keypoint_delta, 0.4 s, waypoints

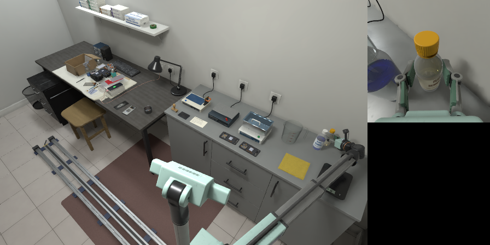R 966 1225 1101, -17 39 90, 98 0 19, 50. Base. Camera 2153, -3 69 73, 100 4 0

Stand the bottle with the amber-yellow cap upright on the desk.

R503473482506499502495499500 B500500500
